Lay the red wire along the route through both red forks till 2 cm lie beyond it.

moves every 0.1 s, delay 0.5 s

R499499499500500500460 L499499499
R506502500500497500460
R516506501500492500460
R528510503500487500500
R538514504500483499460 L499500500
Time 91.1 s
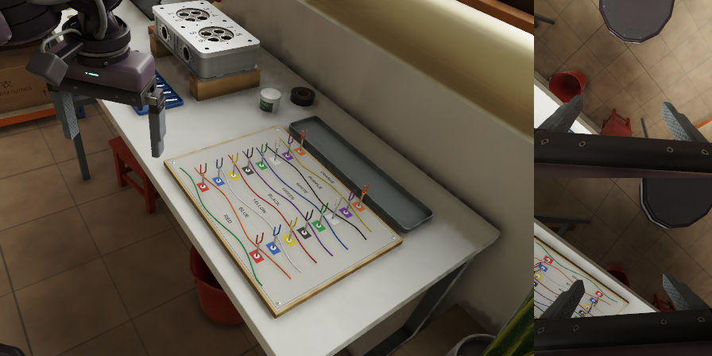C543 R458594360500600500402500518110e396555298 L377580400500600500402500518110e307556350

R542516504500480499460
R543516504500479499460
R543515504501479499460
R543515504501480499464
R542516504500480499500
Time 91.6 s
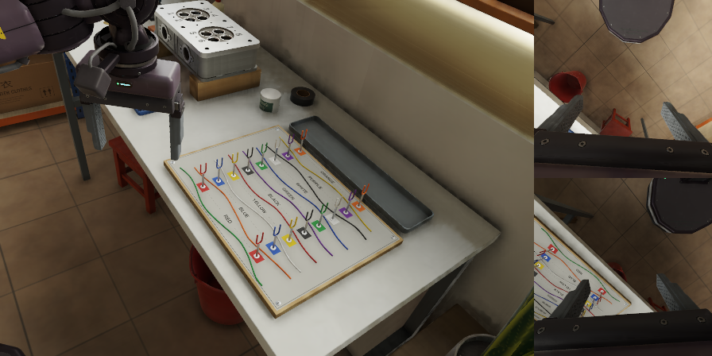C543 R466597361499600500400499506093e398557305 L377580399500600500402500518110e307556350

R541515504500481499500
R534512504500484499500
R525508502500488499500
R515504500500493499500
R505500500501497499500
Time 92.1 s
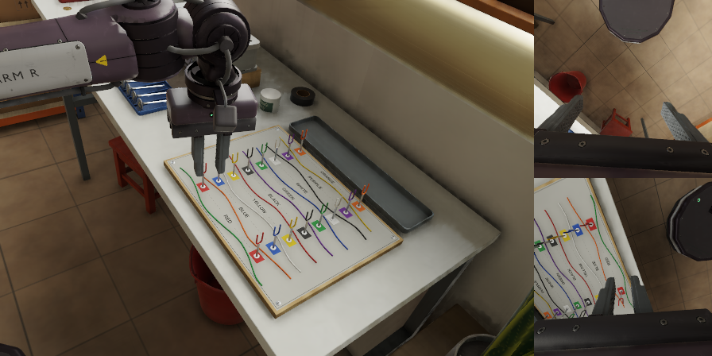C543 R492608365499600500407500464014e411557321 L377580400500600500402500518110e307556350

hold
hold
hold
hold
hold
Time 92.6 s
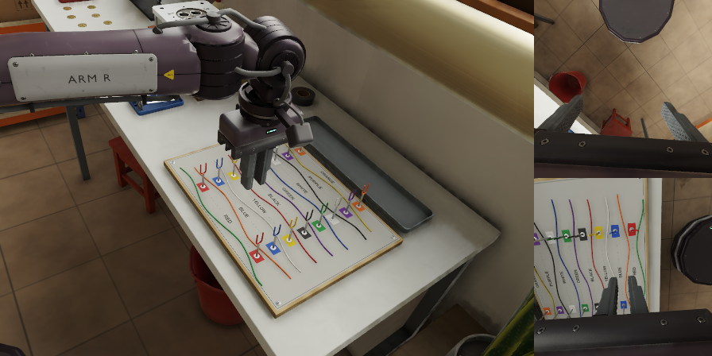C543 R507613367500600500418499443014e425554329 L377580400500600500402500518110e307556350

R499499498
hold
R498498499
hold
hold
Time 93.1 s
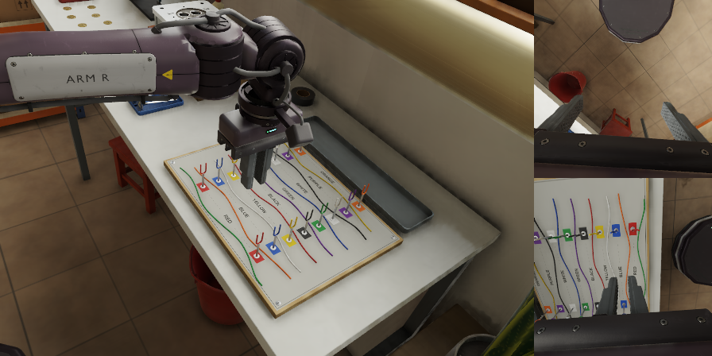C543 R507613367500600500418500443014e424554329 L377580400500600500402500518110e307556350

R499504508
R500510517
R501516525499500500500
R500522531
R500526532
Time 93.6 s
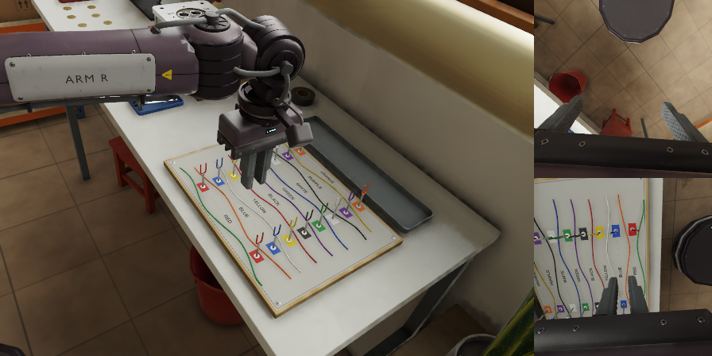C543 R507613367500600500418500443014e424554329 L377580400500600500402500518110e307556350

R500527529
R500525522
R500521514
R499517506
R498513502
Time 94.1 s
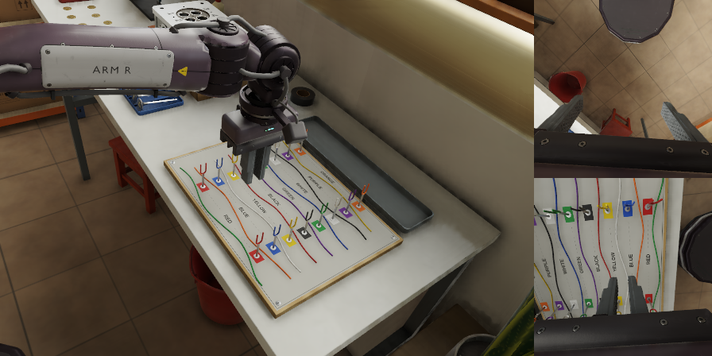C543 R507622380499600499418499443014e429551334 L377580400500600500402500518110e307556350

R498509500
R499505499
R498502499
hold
hold
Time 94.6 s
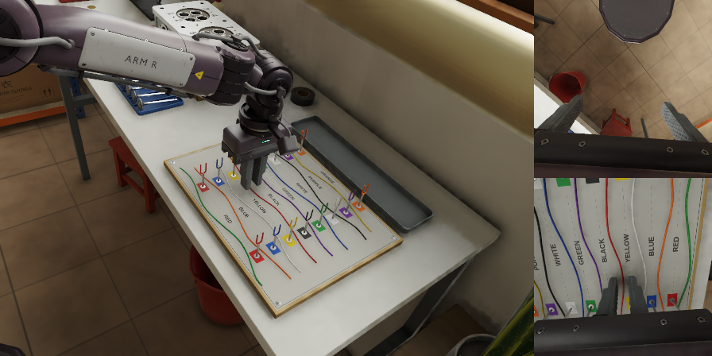C543 R507635389499600499418499443014e437545342 L377580400500600500402500518110e307556350

R498502499500500500486
hold
hold
hold
hold
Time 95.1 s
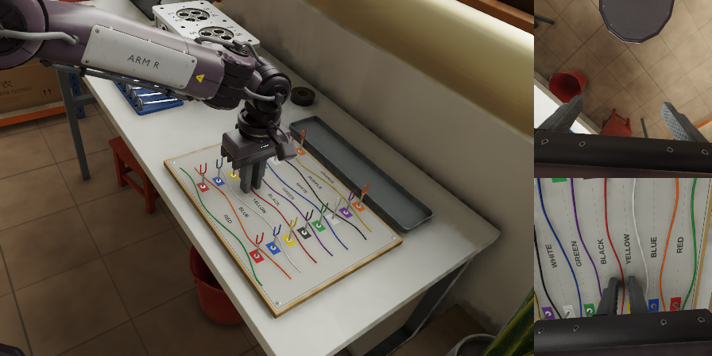C543 R508637389500600500418500443014e439543344 L376580399500600500402500518110e307556350

hold
R499501499
R499497499
R499492499
R499482500
R499474500
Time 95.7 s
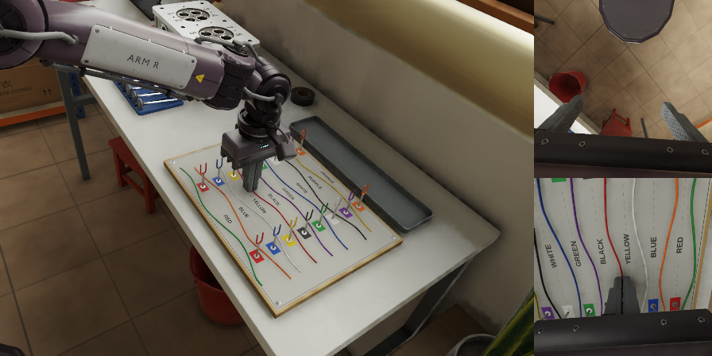C543 R507637389500600500418500443000e439543344 L377580400500600500402500518110e307556350

R500468500
R499464499
R499461499
R498462498
R493474489
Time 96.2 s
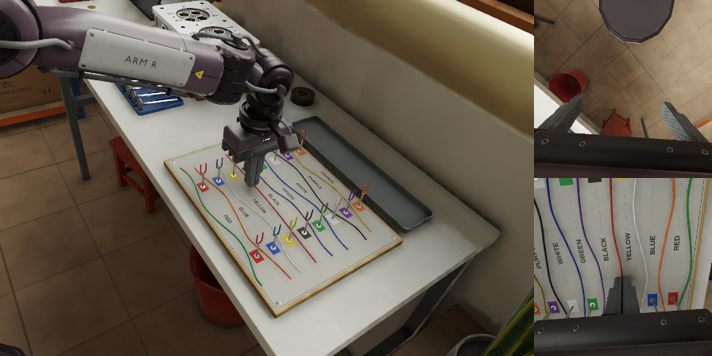C543 R508632390500600500418500443000e437545342 L377580400500600500402500518110e307556350

R487487477
R482495466
R479499461
R481501466
R487501476
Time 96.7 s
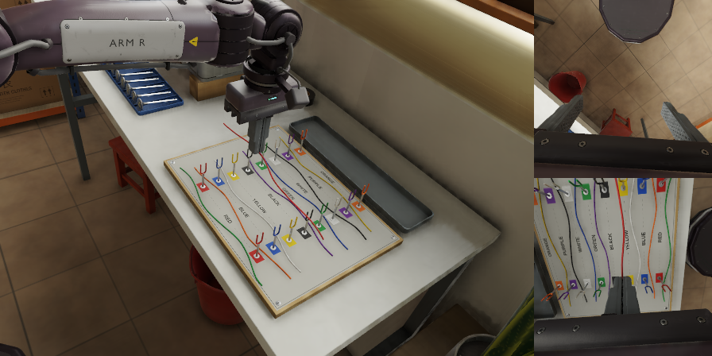C543 R508613389500600500418500443000e433549339 L377580400500600500402500518110e307556350

R493501488
hold
R499500499
hold
hold
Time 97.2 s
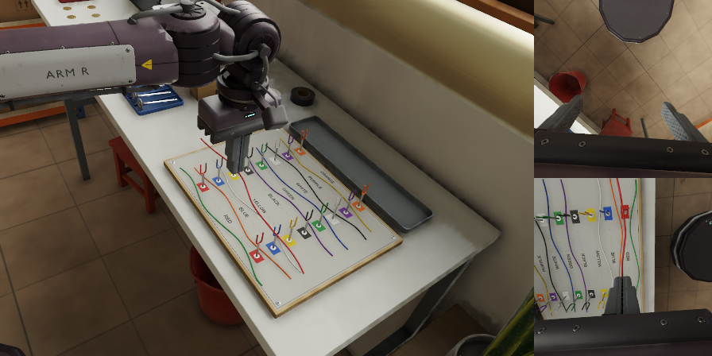C543 R500611372500600500418500443000e420555328 L377580399500600500402500518110e307556350

hold
R498499499
R498499500
R498499500
hold
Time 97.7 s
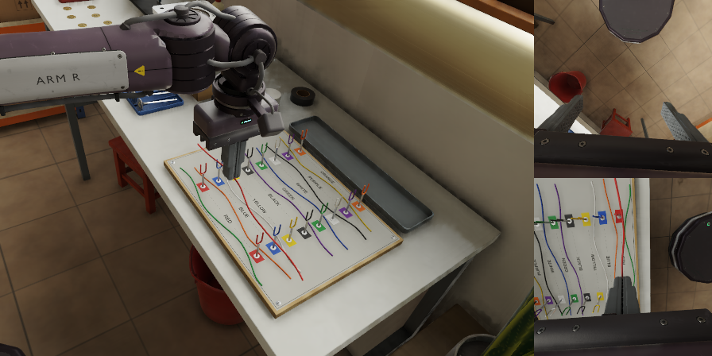C543 R498612369500600500418500443000e418556326 L377580400500600500402500518110e307556350

hold
R502501501502500501500
R504504502503500502500
R503509502504500503500
R500513501505500503500
R498514501505500502500
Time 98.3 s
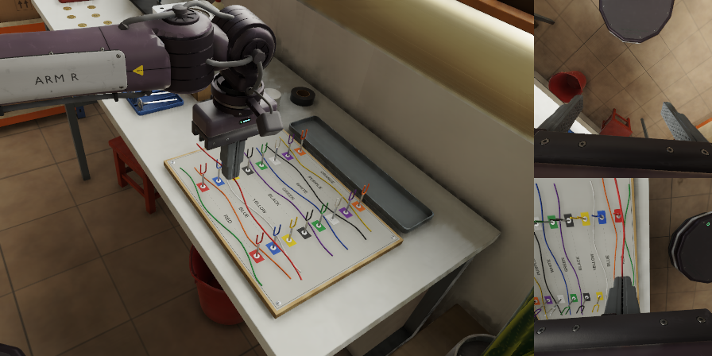C543 R498612369500600500418500443000e418556326 L377580400500600500402500518110e307556350

R496513502503500501500
R491509509500500500500
R486504515498500498500
R483502519496500497500
R482502520495500497500
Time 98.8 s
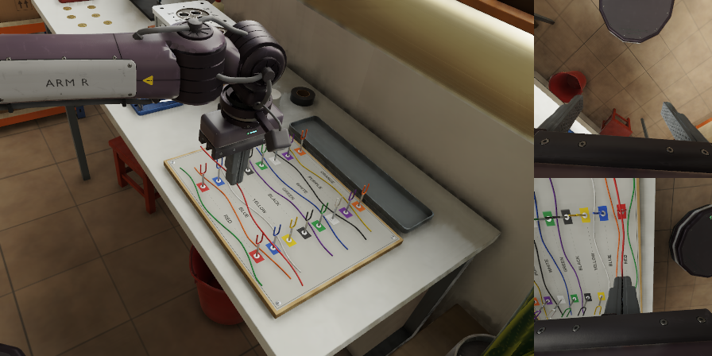C543 R499616371495600506418499443000e419555331 L377580400500600500402500518110e307556350

R486505515496500497500
R491506509497500498500
R495509504498500499500
R499510500
R503507494
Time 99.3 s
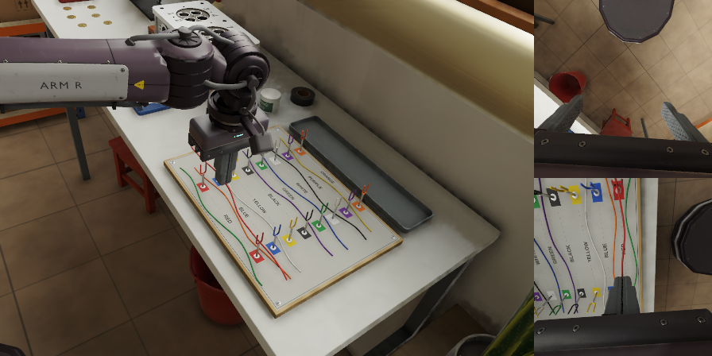C543 R495621376496600506418500443000e417556331 L377580400500600500402500518110e307556350

R506503489
R504500492
R501499497
hold
hold
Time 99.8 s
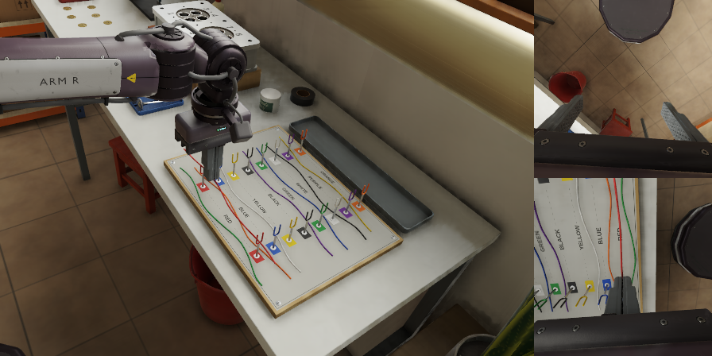C543 R490626382500600499418499443000e417556329 L377580400500600500402500518110e307556350

hold
hold
hold
hold
hold
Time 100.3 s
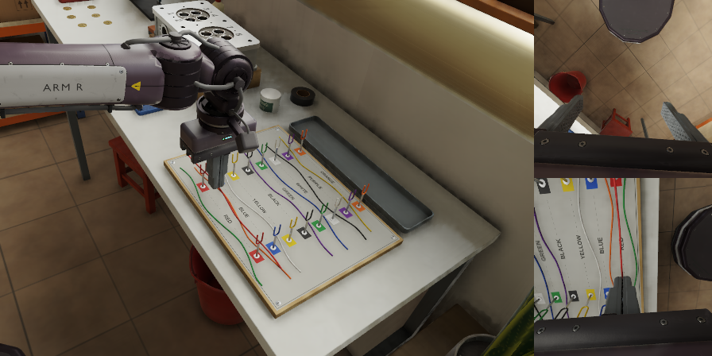C543 R492627379500600500418499443000e418556329 L377580400500600500402500518110e307556350

R499499499500500500540
R499499499500500500540
R499499499500500500540
R499498499500500500540
R499498499500500500540
R499499500500500500540
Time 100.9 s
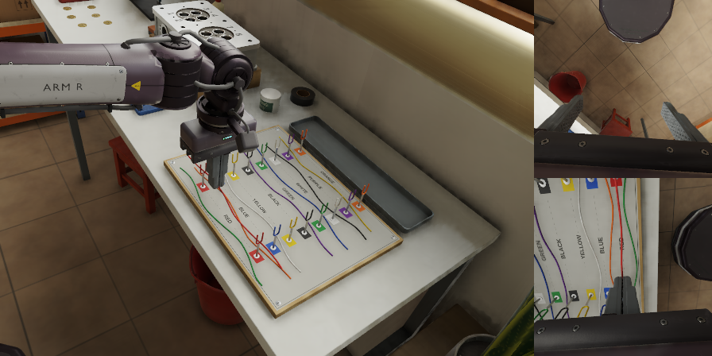C543 R492627379500600500418500443000e418556329 L377580400500600500402500518110e307556350

R499499500500500500536
hold
hold
hold
R498497498
R499490497
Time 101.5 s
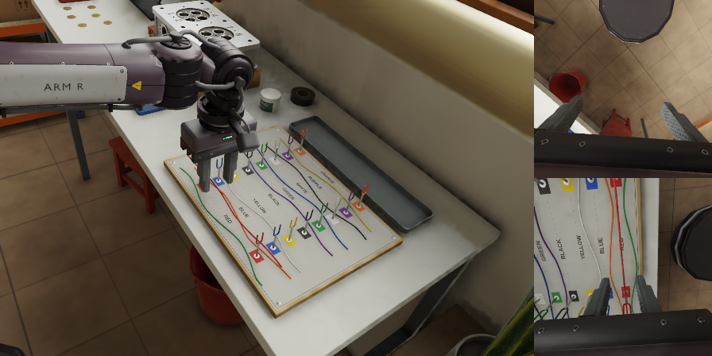C543 R492627379499600499418499443042e418556329 L377580400500600500402500518110e307556350

R499481495
R499471490
R499464484
R500461479
R500464478500500500500
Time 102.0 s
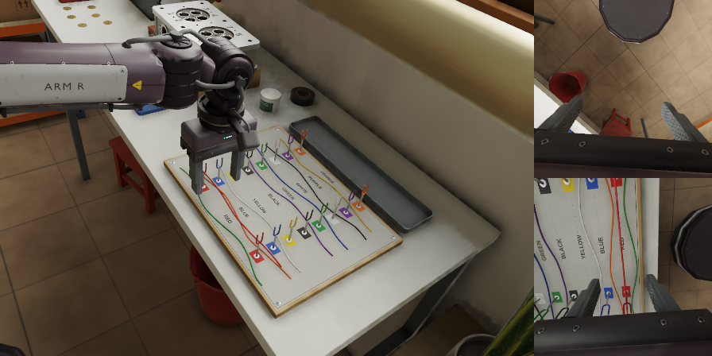C543 R492626379499600499418499443064e418556329 L377580400500600500402500518110e307556350

R501472481
R500482486
R500491492
hold
hold
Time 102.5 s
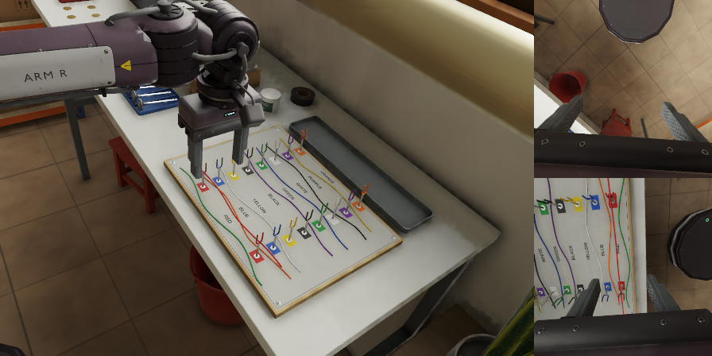C543 R492613374500600500418500443064e415557325 L377580400500600500402500518110e307556350

hold
hold
hold
hold
hold
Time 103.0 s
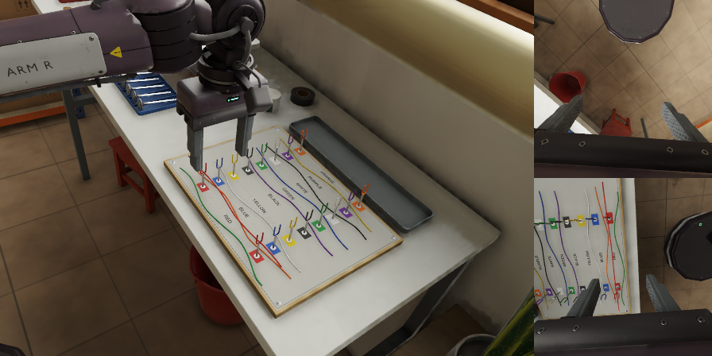C543 R493602366500600500418500443064e414557324 L377580400500600500402500518110e307556350

hold
hold
hold
hold
hold
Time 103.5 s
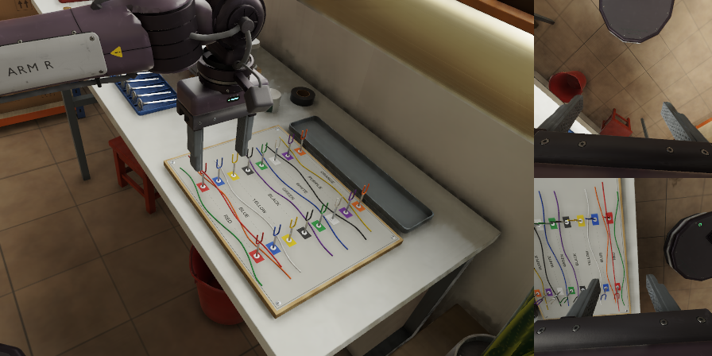C543 R493602366500600499418499443064e414557324 L377580400500600500402500518110e307556350

hold
hold
hold
hold
hold
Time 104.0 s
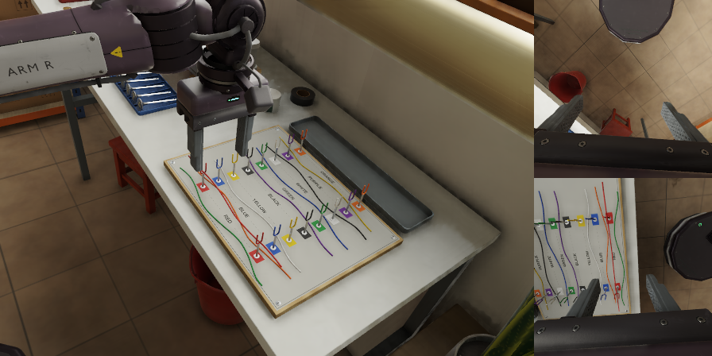C543 R493602366500600499418499443064e414557324 L377580400500600500402500518110e307556350

done
